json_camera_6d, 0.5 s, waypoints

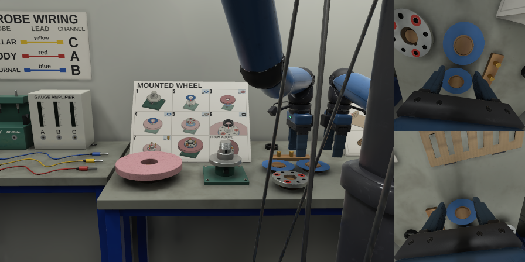R 437 61 1006, -4 97 25, 1 25 -97, 65. L 322 60 1004, 2 97 25, -2 -25 97, 66. Base. Camera 379, 1 -97 -25
{"right": {"position": [0.437, 0.061, 1.006], "rotation": [0.999, 0.033, 0.024, 0.015, 0.248, -0.969], "gripper": 0.065}, "left": {"position": [0.322, 0.060, 1.004], "rotation": [-1.000, 0.024, -0.011, -0.017, -0.249, 0.968], "gripper": 0.066}, "base": [0.000, 0.000, 0.000]}

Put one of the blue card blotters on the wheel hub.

{"right": {"position": [0.436, 0.104, 1.017], "rotation": [0.999, 0.033, 0.031, 0.022, 0.252, -0.968], "gripper": 0.065}, "left": {"position": [0.322, 0.103, 1.016], "rotation": [-1.000, 0.024, -0.012, -0.017, -0.249, 0.968], "gripper": 0.066}, "base": [0.000, 0.000, 0.000]}
